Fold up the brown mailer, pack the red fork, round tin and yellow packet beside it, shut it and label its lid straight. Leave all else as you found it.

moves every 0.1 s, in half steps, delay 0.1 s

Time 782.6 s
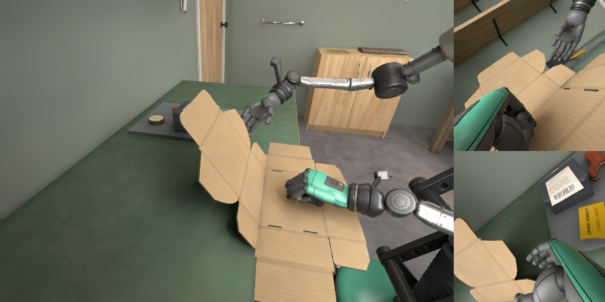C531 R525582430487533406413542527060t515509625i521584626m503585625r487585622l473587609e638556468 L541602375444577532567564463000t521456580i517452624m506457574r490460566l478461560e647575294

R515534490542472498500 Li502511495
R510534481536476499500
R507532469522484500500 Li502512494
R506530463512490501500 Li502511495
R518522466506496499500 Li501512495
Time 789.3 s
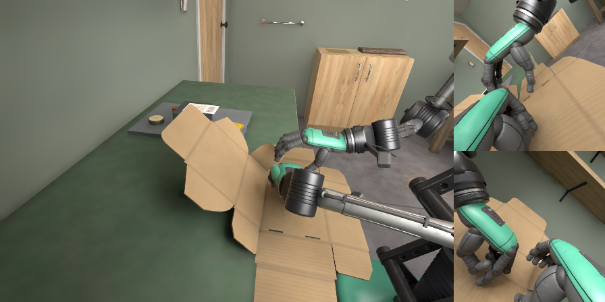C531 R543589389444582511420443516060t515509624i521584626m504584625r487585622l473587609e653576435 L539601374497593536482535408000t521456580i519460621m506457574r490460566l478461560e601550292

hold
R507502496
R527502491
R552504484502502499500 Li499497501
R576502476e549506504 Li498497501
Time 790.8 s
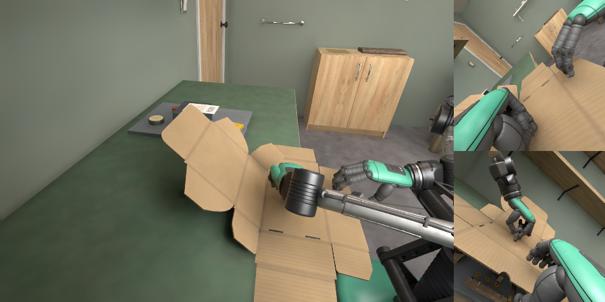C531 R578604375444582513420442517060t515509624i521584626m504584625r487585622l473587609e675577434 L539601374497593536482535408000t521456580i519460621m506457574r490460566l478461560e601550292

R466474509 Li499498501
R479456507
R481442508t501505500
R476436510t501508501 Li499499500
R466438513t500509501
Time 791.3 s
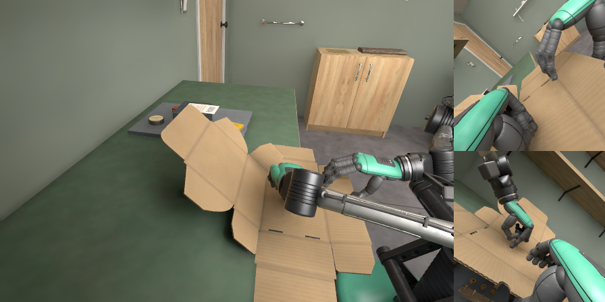C531 R571600377444582512420443517066t515503624i521584626m504584625r487585622l473587609e671578434 L538601374496593536482534408000t521456580i519460621m506457574r490460566l478461560e601550292

R456446516t500510501 Li499500500
R447456519t499510500e454498506
R439468521t499510500e435494518
R433480524t498511500e439494516 Li500501500
R431494523t497512500e454494506 Li500502499
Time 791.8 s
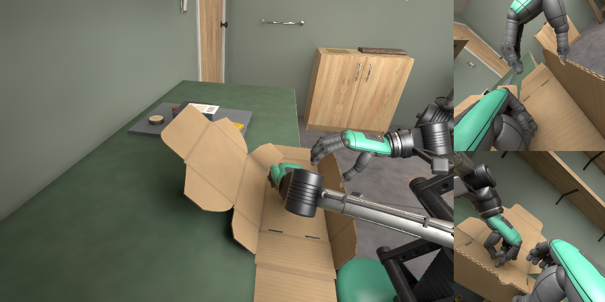C531 R561586380444582512420443517064t517505625i521584626m504584625r487585622l473587609e661577435 L538601374496593536482535408000t521456580i519459621m506457574r490460566l478461560e601550292

R434506521e462494502
R440516518t497511499
R451522514t498510499
R464520510e477494508
R476516506t499506500e479494511 Li500502499
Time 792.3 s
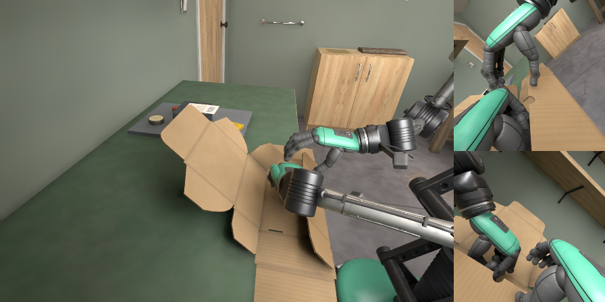C531 R546587385444582512420443517057t514512624i521584626m504584625r487585622l473587609e652576435 L538601375496593536482535408000t521456580i519460621m506457574r490460566l478461560e601550292

R481516508t500507500
Rt501508500
L503530496496500497500i500503499
Rt502508500 Li501504499
Li501504498
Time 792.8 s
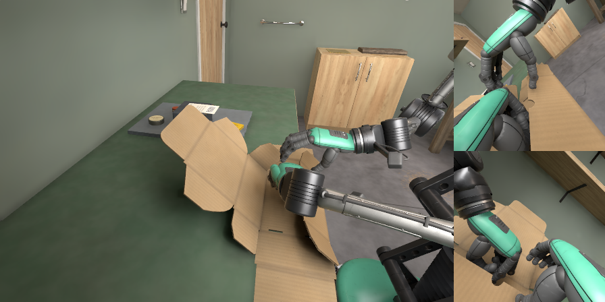C531 R545587385445583511419444517060t513509624i521584626m504584625r487585622l473587609e649575436 L538601375496593536482534408000t521456580i519460621m506457574r490460566l478461560e601550292

Rt503509500
Li500504498
L503530492i499504498
R487516505t503509500
Li499501499
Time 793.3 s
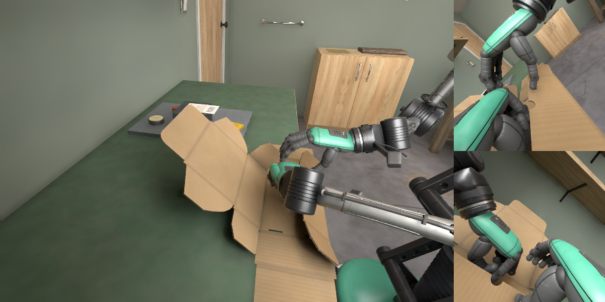C531 R545587385445583511419444518060t514509624i521584626m504584625r487585622l473587609e649575436 L538601375496593535482534408000t521456580i520463620m506457574r490460566l478461560e601550292

hold
Li499500500
R487514505t503508501 Li499499501
hold
hold
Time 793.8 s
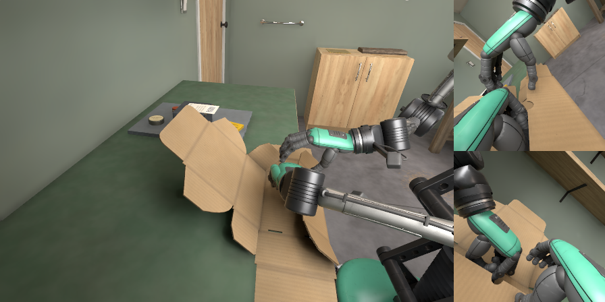C531 R545588385445583512419444517059t514510624i521584626m504584625r487585622l473587609e649575437 L538601374496594535482534408000t521456580i519463620m506457574r490460566l478461560e601550292

R487516505t504508500
Rt504507500
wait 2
R486516503t504507500 Li499498501
hold
Li498497501
R487516505t505507500
Li497496502
R487518505 Li496494503
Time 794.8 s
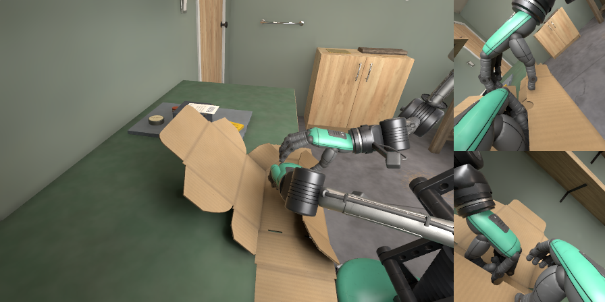C531 R545588385445583512419444517060t514510624i521584626m504584625r487585622l473587609e649575436 L538601374496594535482534408000t521456580i519462620m506457574r490460566l478461560e601550292

Rt505507500
Li496494502
Li496492502
Li495490503
R486516503t506505500 Li494490502
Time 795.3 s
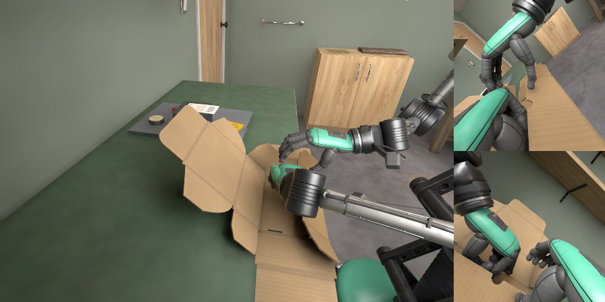C531 R544588385445583512419444517058t514511624i521584626m504584625r487585622l473587609e649575437 L538601373496594535482533407000t521457581i519460622m506457574r490460566l478461560e601550292

Li494490503
Li494489503
Rt507505501 Li493488503
R487516505
Li493487503
Rt508505500 Li493487503
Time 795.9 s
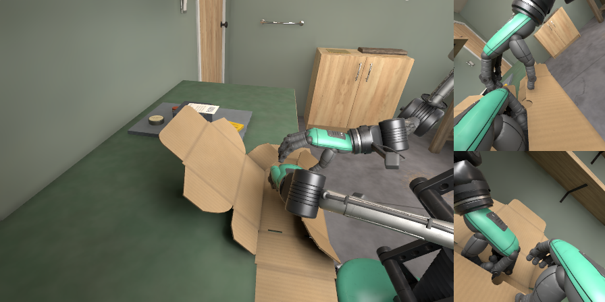C531 R544588385445583512419444517059t514510624i521584626m504584625r487585622l473587609e649575437 L538601373496594535482534407000t521457581i518459622m506457574r490460566l478461560e601550291

Li492486503
R487518505 Li492485503
Li492485503
Rt508505501 Li492485503
Li492485503
R494512501 Li491484503
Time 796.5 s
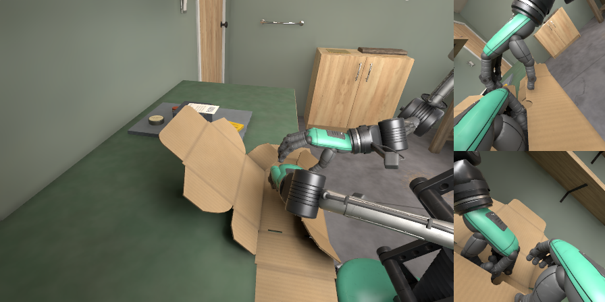C531 R544588386445583512419444517060t514509624i521584626m504584625r487585622l473587609e649575437 L538601373496594535482534407000t521457581i518456623m506457574r490460566l478461560e601550292

R506504499
R524494494 Li492486503
R544484488
R558484486t502500500 Li492486502
R566494488497498499500t499498500e540504511
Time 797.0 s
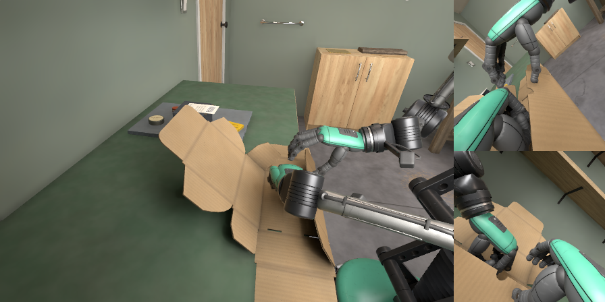C531 R549586384444582512420443517055t521514625i521584626m504584625r487585622l473587609e653576437 L538601373497594535482534408000t521456580i517452625m506457574r490460566l478461560e601550291

R564506501491496496500t498497500e545500530
R555514523482492491500t495497499
R546518548472486485500t495497499
R536518569462482479500
R526518579457482475500t498499500 Li493491501
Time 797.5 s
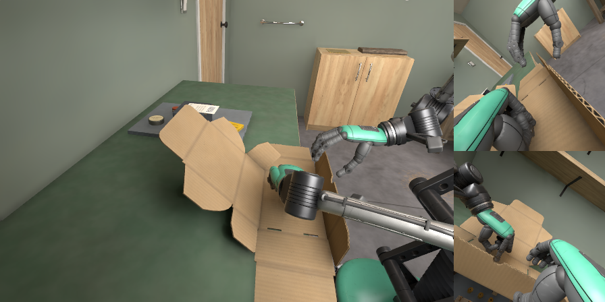C531 R567587388450587495414452519059t517510624i521584626m504584625r487585622l473587609e665575447 L538601373496593536482534408000t521456580i517449625m506457574r490460566l478461560e601550292

R515520580454484472500e529432616
R508522579455488470500e515420612 Li493491501
R504524577456490469500e507412600 Li493491501
R501520567461492473500e501418580 Li493492501
R499516555468494478500e496430561
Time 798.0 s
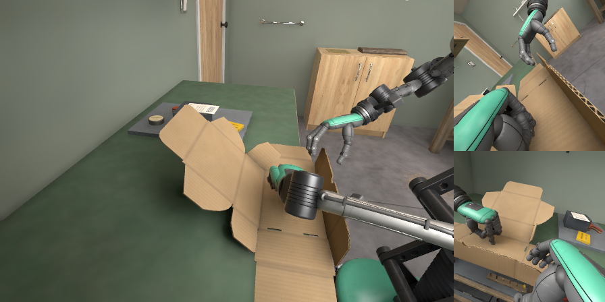C531 R572592407475586455404483521059t515510624i521584626m504584625r487585622l473587609e673556476 L538601373496593536482534408000t521456580i517450625m506457574r490460566l478461560e601550292

R499512537481498485500e494452537 Li494492501
R498506517492500493500e497478515
Li494493501
Li494492501
hold
R490506498499498498500t500506500i500495500m500494500r500494500l500494500 Li494493501
